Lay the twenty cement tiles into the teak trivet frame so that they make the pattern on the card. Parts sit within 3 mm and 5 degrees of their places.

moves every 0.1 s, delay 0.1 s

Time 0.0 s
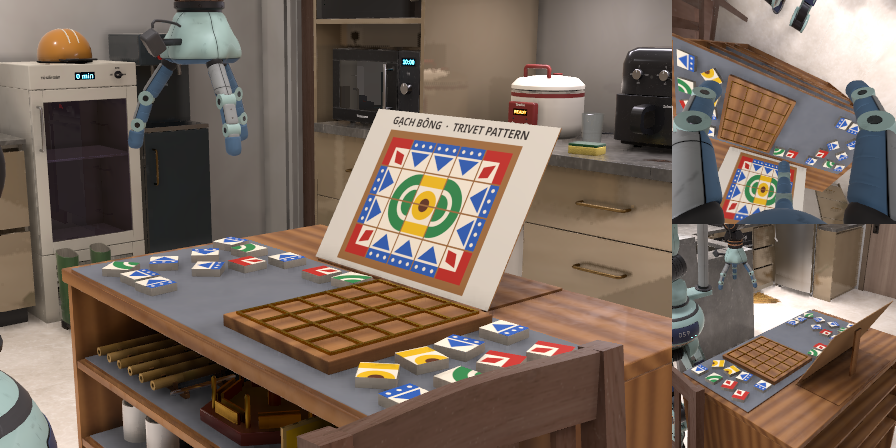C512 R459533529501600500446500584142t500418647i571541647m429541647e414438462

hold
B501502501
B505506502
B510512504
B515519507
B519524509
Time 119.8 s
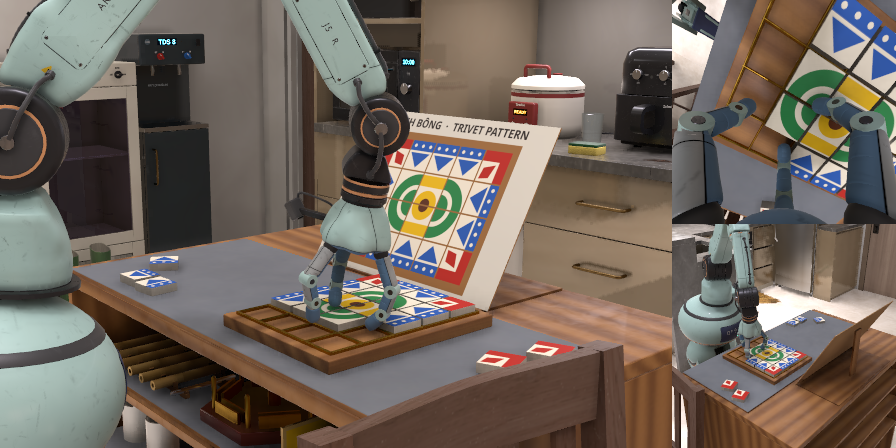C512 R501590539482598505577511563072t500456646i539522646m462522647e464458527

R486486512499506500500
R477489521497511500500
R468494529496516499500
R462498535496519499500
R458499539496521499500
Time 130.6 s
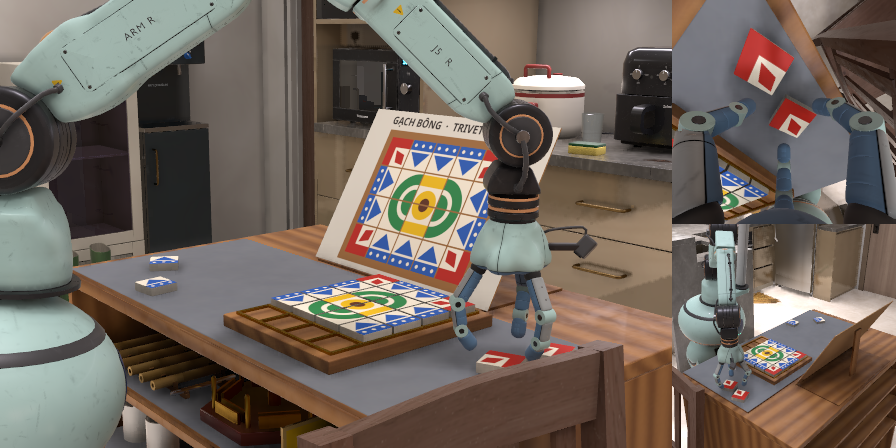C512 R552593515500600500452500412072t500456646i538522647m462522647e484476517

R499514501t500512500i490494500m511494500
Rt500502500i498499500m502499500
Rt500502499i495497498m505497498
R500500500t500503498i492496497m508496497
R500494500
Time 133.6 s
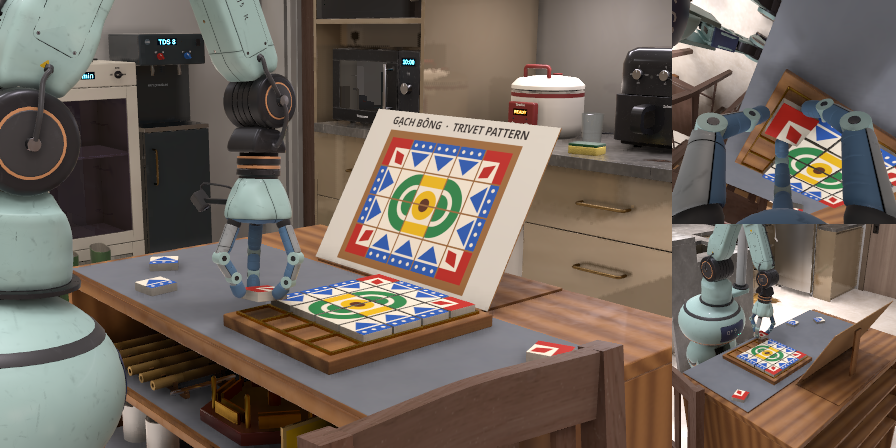C512 R473587551498599487578510562046t500473645i530514646m470514646e442447536

hold
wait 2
R500508501
R500515502501500501500
R500512504
R501505504
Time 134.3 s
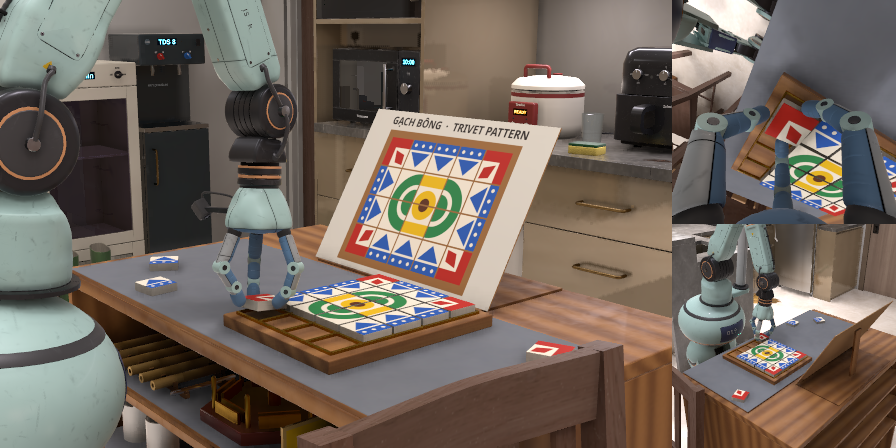C512 R473591552497599487578510562046t500473645i530514646m470514646e445449538

R500502503
hold
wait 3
Rm510498498
Rt500498500i494500498m508499498
Rt500492502i500504500m501503500
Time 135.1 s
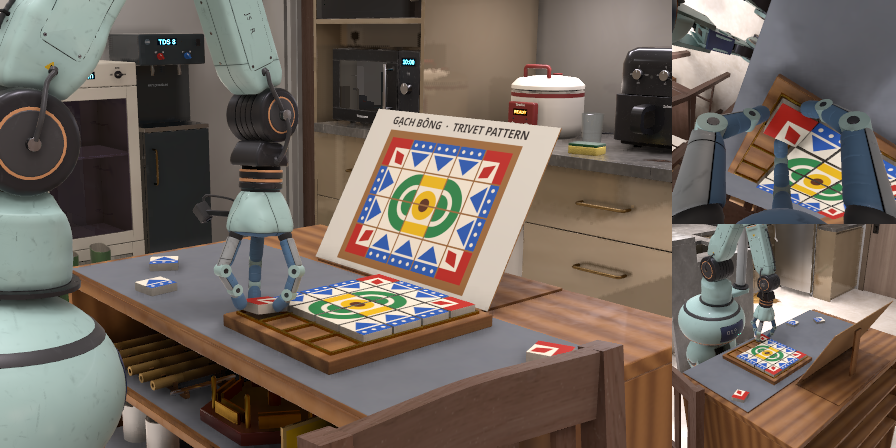C512 R473591553497599487578510562045t500473645i529513646m470512646e446450539

Rt500485502i507508501m494507501
Rt500485502i509508501m492508501
Ri509507500m493509500
Rt500496500i505503500
Rm499503500
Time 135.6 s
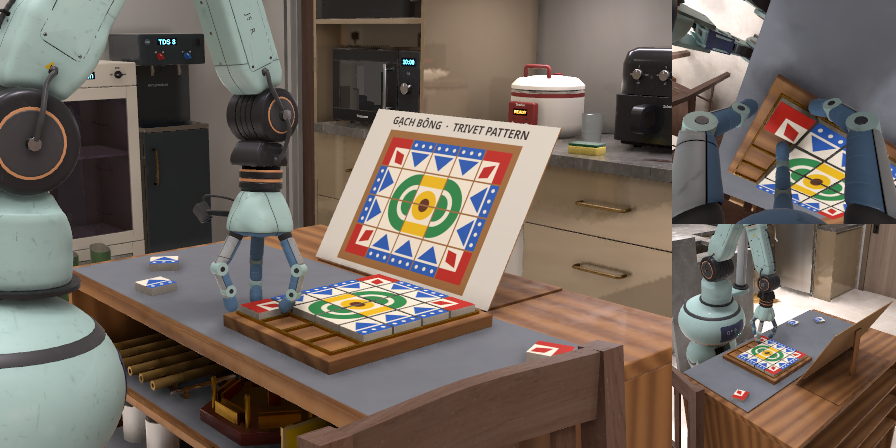C512 R473591553497599487578510562070t500457647i537521647m462521647e446450539

hold
R500496500m501499500
R500490500
R495487506500497500500
R489487517501493500500
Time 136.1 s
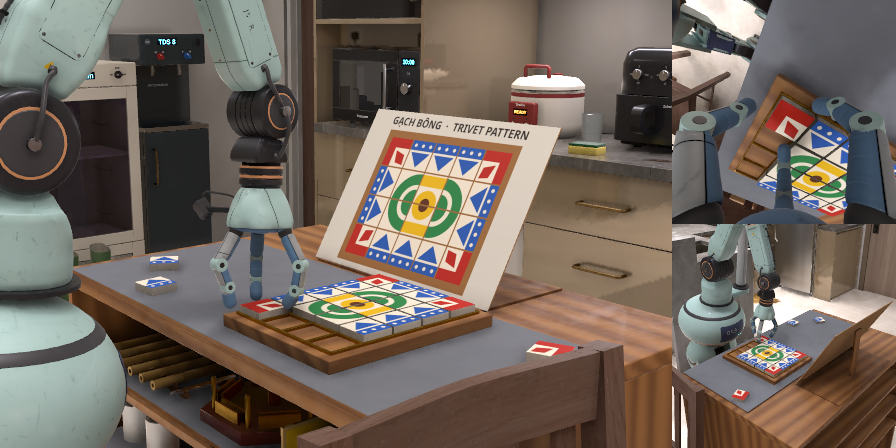C512 R473589553498599488578510562072t500456647i538522647m462522647e443448537

R482491530502489501500
R477495541502486502500
R473498548502483502500
R470500552503481502500
R469501553504480502500
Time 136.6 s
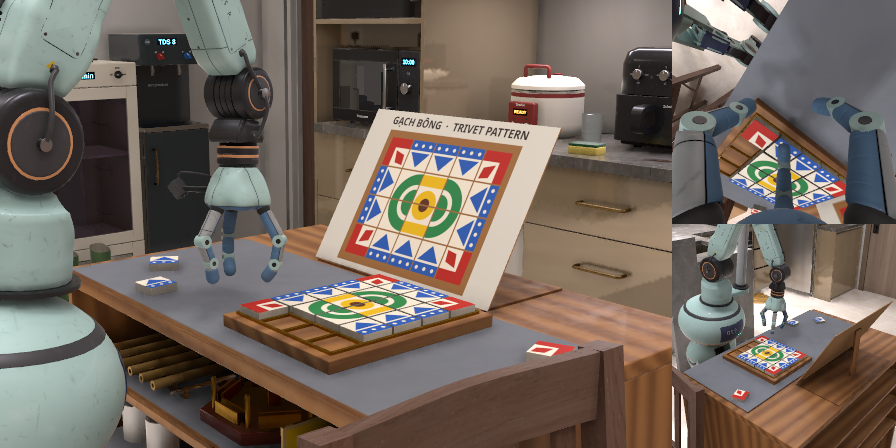C512 R462585570499599489562509578072t500456647i538522647m462522647e437448542

R468501554504480502500
R468500554503480502500
R468500554503480502500
R468501554504480501500
R469501554504480501500
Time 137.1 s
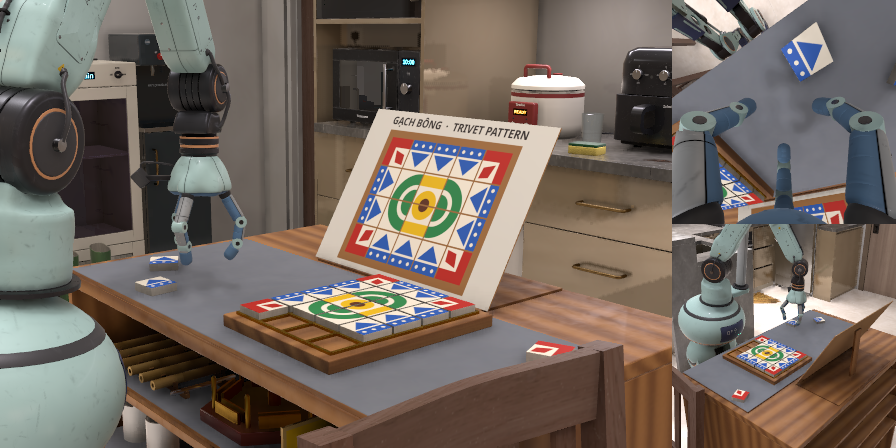C512 R445585599499600493530506595072t500456647i538522647m462522647e431452555

R470501552503481501500
R472502548503482501500
R476506541503484501500
R481512532503487501500
R488515521502490500500
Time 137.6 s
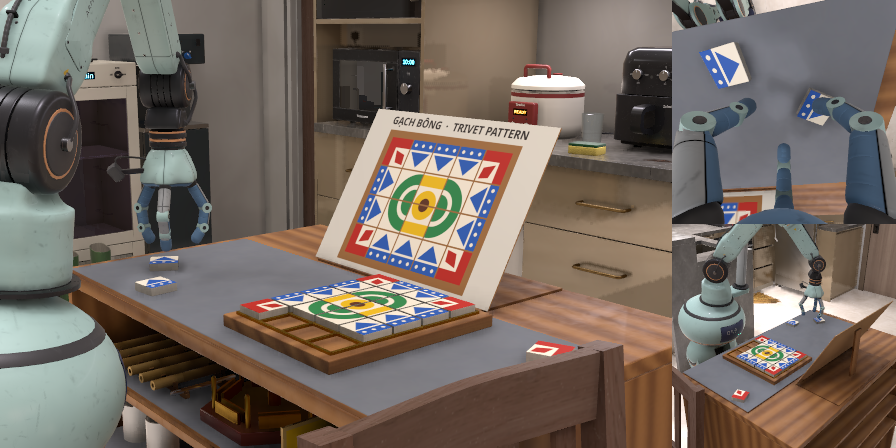C512 R428587626500600498494502600072t500456647i538522647m462522647e423461570

R495515510501493500500
R498511504501496500500
hold
hold
hold
